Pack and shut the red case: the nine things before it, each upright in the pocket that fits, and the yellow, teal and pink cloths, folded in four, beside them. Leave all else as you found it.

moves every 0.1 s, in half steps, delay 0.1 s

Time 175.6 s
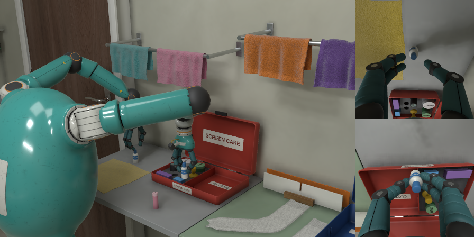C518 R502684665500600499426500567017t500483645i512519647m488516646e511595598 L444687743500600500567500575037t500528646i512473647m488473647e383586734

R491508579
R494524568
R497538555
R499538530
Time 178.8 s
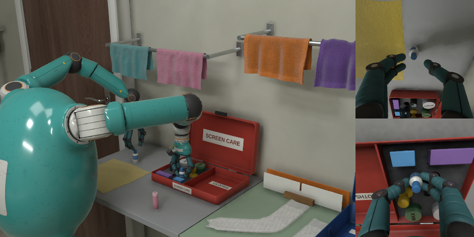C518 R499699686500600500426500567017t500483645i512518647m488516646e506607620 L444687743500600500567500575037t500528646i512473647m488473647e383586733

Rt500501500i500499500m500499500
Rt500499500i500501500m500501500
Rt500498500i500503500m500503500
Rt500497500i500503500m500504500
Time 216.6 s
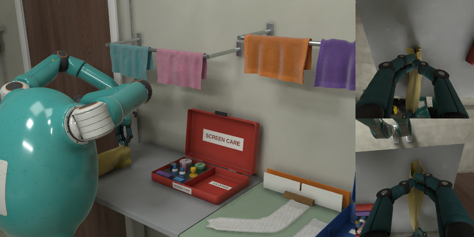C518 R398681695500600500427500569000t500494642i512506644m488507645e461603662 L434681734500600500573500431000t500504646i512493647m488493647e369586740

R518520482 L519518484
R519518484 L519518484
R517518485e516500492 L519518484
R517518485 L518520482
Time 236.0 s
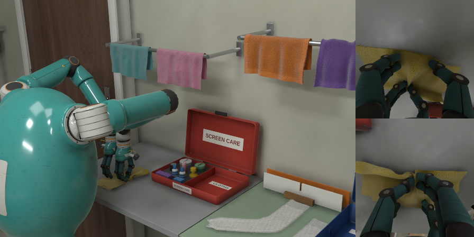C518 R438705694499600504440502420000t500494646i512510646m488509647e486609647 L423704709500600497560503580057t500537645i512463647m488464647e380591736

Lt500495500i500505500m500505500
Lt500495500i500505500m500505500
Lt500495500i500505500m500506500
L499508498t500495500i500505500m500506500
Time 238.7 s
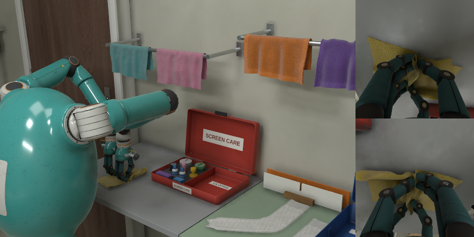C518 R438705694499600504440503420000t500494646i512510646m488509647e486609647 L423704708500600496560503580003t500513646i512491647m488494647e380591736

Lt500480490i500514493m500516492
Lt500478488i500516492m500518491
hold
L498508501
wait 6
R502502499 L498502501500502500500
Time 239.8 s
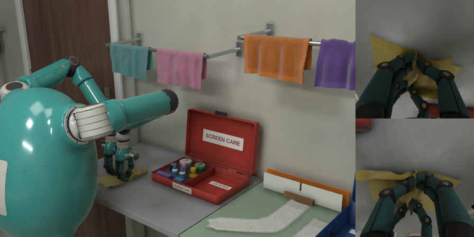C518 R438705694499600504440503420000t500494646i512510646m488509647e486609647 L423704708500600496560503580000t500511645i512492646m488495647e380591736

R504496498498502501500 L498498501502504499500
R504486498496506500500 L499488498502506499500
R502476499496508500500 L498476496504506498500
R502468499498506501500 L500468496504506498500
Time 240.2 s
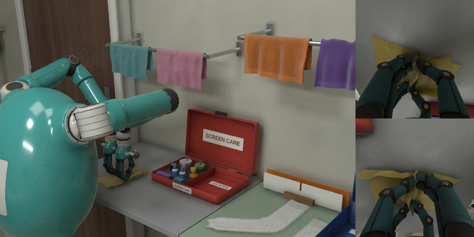C518 R439703694499600502438501422000t500494646i512510646m488509647e486608647 L423702708501600497562502578000t500511645i512492646m488495647e380590736

R501466497498504501500 L500464496502506499500
R503466496 L502462495
R502466495500502500500 L502464495
R501466493 L500464496498502501500
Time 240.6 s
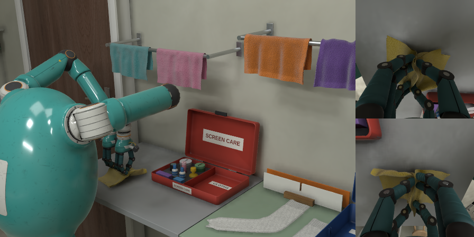C518 R439695693498600502435500424000t500494646i512510646m488509647e487604646 L423694707502600499565500576000t500511645i512492646m488495646e377584736

R501464493500502500500 L502464495
R501466493498502501500 L502464495500502500500
R502466495498502501500e504472491 L502464495e492472493
R503466492500502500500 L504464494500502500500e492472493
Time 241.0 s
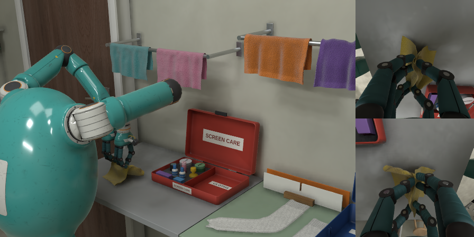C518 R439687692498600502434500425000t500494646i512509646m488509647e489599644 L423686706502600498566500575000t500511645i512492646m488495646e375579735

R504466489 L504464491e492476493
R506470486500502500500 L506466486e495480494
R509470482 L509468482e500480491
R512474476 L512474478e508482489
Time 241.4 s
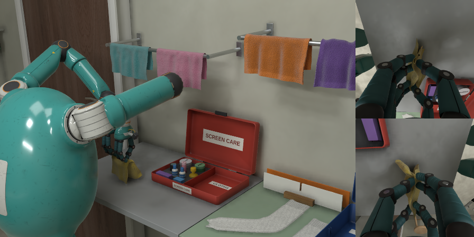C518 R440680689498600502433500426000t500494646i512509646m488509647e490593641 L424678704502600499567500575000t500511645i512492646m488495647e373573734

R514476475 L514476475
R516478474 L515478472
R516478474 L516476474499500498500
R515480472498500501500 L516478474
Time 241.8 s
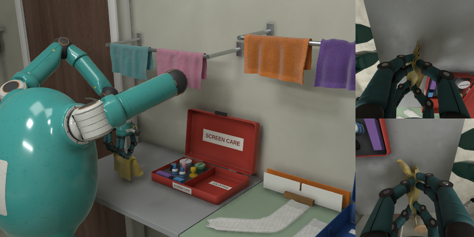C518 R443675685498600502433500426000t500494646i512509646m488509647e494589636 L427674699502600499567500574000t500511645i512492646m488495647e376570731

R513480473 L513480473
R513482478 L514482475
R512484480 L512484478498500501500
R508488485 L508488485
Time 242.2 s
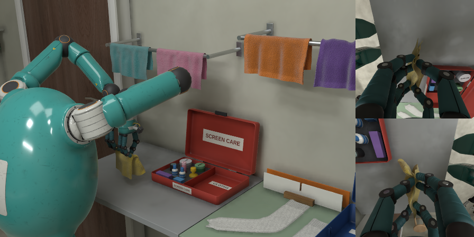C518 R446670678498600502433500426000t500494646i512509646m488509647e498586629 L430669693502600498567500575000t500511645i512492646m488495647e378567728

R504494491 L504492491
R503498496
hold
hold
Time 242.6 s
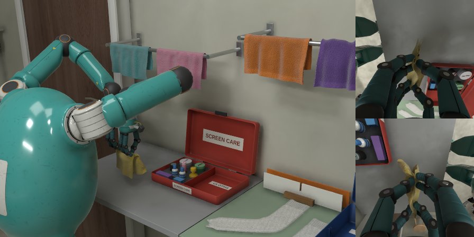C518 R447669677498600502433500426000t500494646i512509646m488509647e499585627 L431667691502600498567500574000t500511645i512492646m488495647e379567727

hold
L500500500
hold
hold
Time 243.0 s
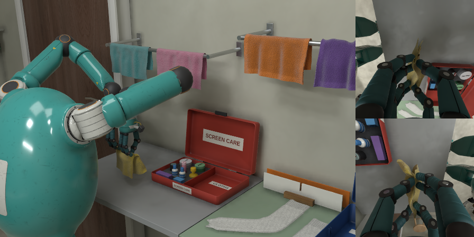C518 R447669677498600502433500426000t500494646i512509646m488509647e499585627 L431667691502600498567500574000t500511645i512492646m488495647e379567727

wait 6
B500498500
B501494500
L502500499 B501490500
B501486500
B502483500
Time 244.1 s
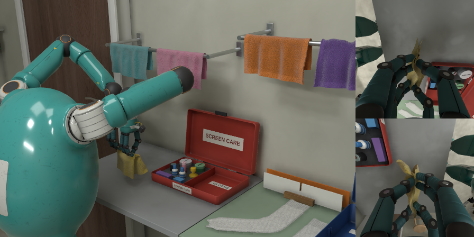C518 R449669676498600502433500426000t500494646i512509646m488509647e501585626 L433667690502600498567500574000t500511645i512492646m488495647e381567726

B502479500
B503476500
B503473500
B503470499
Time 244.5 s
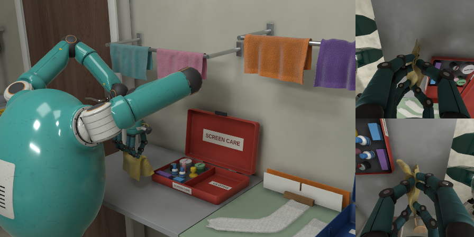C518 R456669670498600502433500426000t500494646i512509646m488509647e508585620 L440667685502600498567500574000t500511645i512492646m488495647e388567721

B503468499
B504466500
B504464500
B504463500
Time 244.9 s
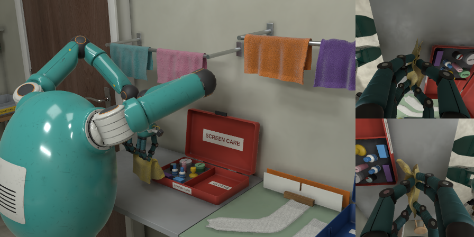C518 R466669663498600502433500426000t500494646i512509646m488509647e519585612 L450667677502600498567500574000t500511645i512492646m488495647e400567713

B504463500
B504462500
B504462499
B504462499
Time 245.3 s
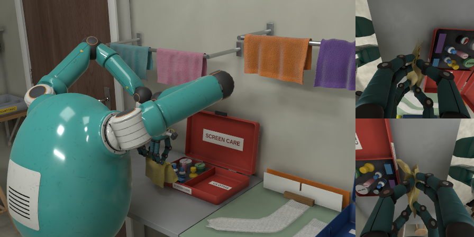C518 R481669652498600502433500426000t500494646i512509646m488509647e533585602 L465667667502600498567500574000t500511645i512492646m488495647e413567703

B504463500
B503465500
B503467500
B503469500
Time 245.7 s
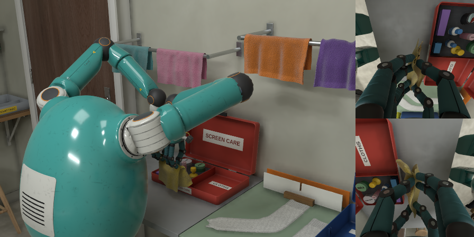C518 R495669643497600502433500426000t500494646i512509646m488509647e546585593 L479667657502600498567500574000t500511645i512492646m488495647e427567693

B503471500
B503474500
B503477500
B502480500
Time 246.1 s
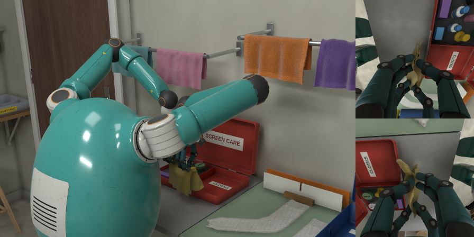C518 R504669636497600502433500426000t500494646i512509646m488509647e556585585 L488667650502600498567500574000t500511645i512492646m488495647e437567686

B502484500
B501488499
B501492499
B500496500
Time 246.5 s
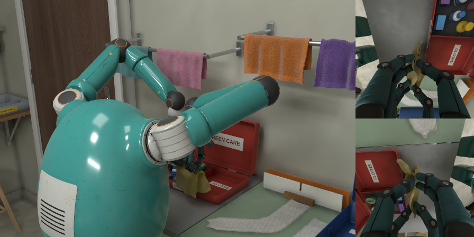C518 R511669631497600502433500426000t500494646i512509646m488509647e562585581 L495667645502600498567500574000t500511645i512492646m488495647e443567681

hold
hold
hold
hold
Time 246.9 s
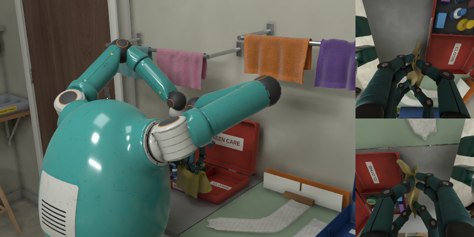C518 R512669630498600502433500426000t500494646i512509646m488509647e563585580 L496667644502600498567500574000t500511645i512492646m488495647e444567681

hold
R501502502 L501502502
R504504504 L504504504
R510508511 L510508511
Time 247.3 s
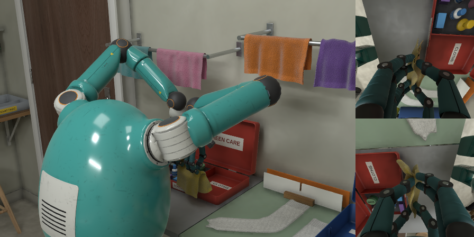C518 R512669630498600502433500426000t500494646i512509646m488509647e563585580 L496667645502600498567500574000t500511645i512492646m488495647e444567681

R514512515 L512512514
R515514517 L515516517
R517516520 L519516520
R517518520 L519516520
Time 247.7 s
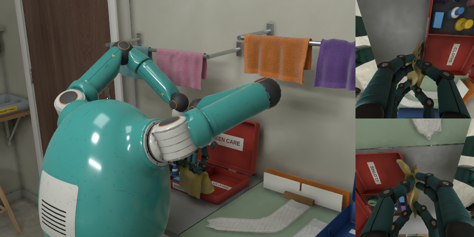C518 R514671633497600502433499426000t500494646i512509646m488509647e563587581 L499670647502600497567500574000t500511645i512492646m488495647e445570682

R517518520 L517518520
R520516521 L517518520
R520516521 L519516520
R519518520 L519516520
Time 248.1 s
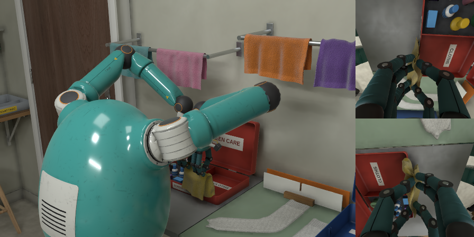C518 R518675638497600501433499426000t500494646i512509646m488509647e563590582 L503674652502600497567501574000t500511645i512492646m488495647e447574683

R517518520502500499500 L520516521
R517516520 L519518520
R517518520 L519518520
R519518520e497510508 L517518520
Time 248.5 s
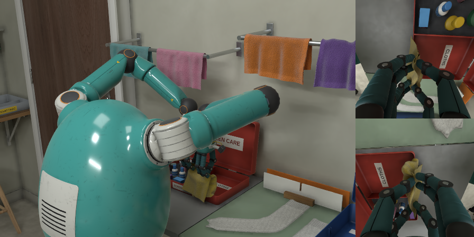C518 R522679642498600502433500426000t500494646i512509646m488509647e563594584 L507677656502600497567501574000t500511645i512492646m488495647e449578683

R519518520e496508509 L517518520
R517518520 L519518520
R517518520 L519518520
R519518520 L517520520
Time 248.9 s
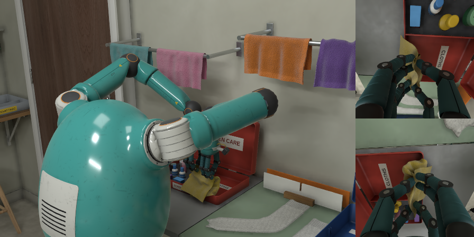C518 R526683647498600502433500426000t500494646i512509646m488509647e562596586 L511681661502600497567500574000t500511645i512492646m488495646e451582684

R520518521 L517518520
R517518520 L516518519
R517518520 L518518518
R517518520 L519518520
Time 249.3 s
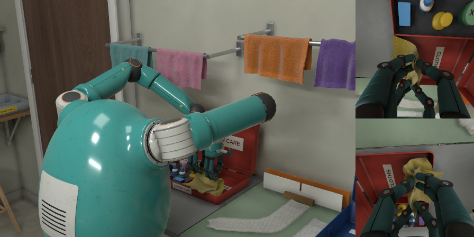C518 R530687651498600502433500426000t500494646i512509646m488509647e561600588 L515685665502600497567500574000t500511645i512492646m488496646e453587684

R517518520 L518518522
R519516520 L517518520
R519516520 L519518520
R517516520 L519516520
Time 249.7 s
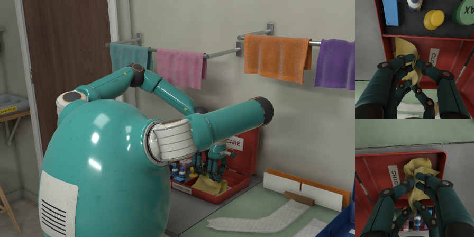C518 R534691655498600502433500426000t500494646i512509646m488509647e560604590 L519689669502600497567500574000t500511645i512492646m488496646e455592684

R519518520 L517518520
R520518521 L518516522
R518518522e488512513 L517518520
R519516520e488512513 L519518520
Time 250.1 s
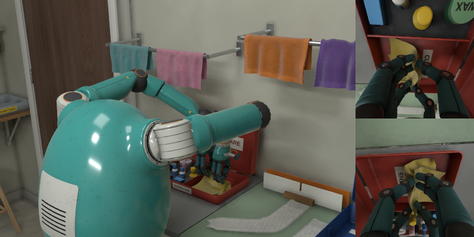C518 R538695660498600502433500426000t500494646i512509646m488509647e558608592 L523693674502600497567500574000t500511645i512492646m488496646e457597683

R519516520e488514513 L519518520
R520516521 L520516521502498499500
R518516522 L518516522
R518512522 L518514522
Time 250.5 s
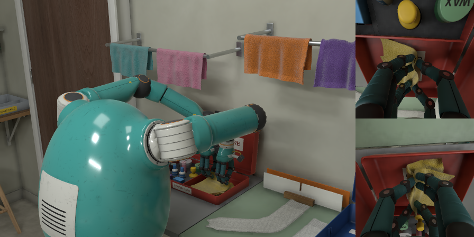C518 R543698664498600502433500426000t500494646i512509646m488509647e555611595 L527697678503600498567500574000t500511645i512492646m488496646e460603681

R518512522 L519514520
R519512520 L516514519
R515512517 L514512518
R511508512 L511508512500500500500
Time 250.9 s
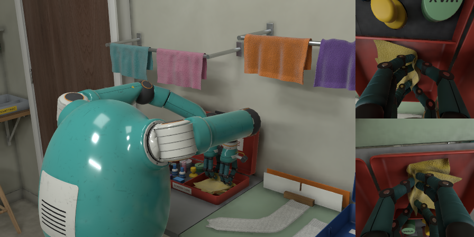C518 R547701669498600502433500426000t500494646i512509646m488509647e551616599 L531700683503600498567500574000t500511645i512492646m488496646e463609679

R506504508 L505506506
R504502503 L502502504
hold
hold
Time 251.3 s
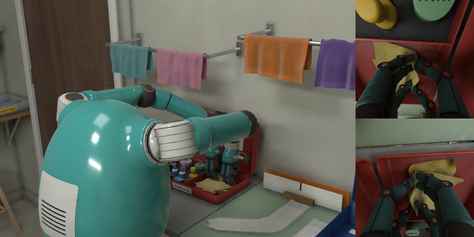C518 R548702671498600502433500426000t500494646i512509646m488509647e550617600 L532701685503600498567500574000t500511645i512492646m488496646e464611678

R500500500501500502500
hold
R500502500500500500500
hold
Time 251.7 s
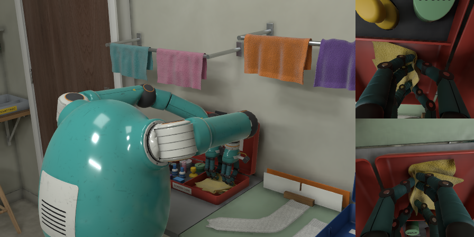C518 R548702671497600502433500426000t500494646i512509646m488509647e550617600 L532701685503600498567500574000t500511645i512492646m488496646e464611678

hold
R503500501 L503500501
Rt500523487i500484493 L504500503t500479489
R501498502t500517491i500488495m500486493 L502500504t500484492i500511495m500512494
R502498504t500504496i500496498m500495497 L502500504t500495498i500501499m500500498
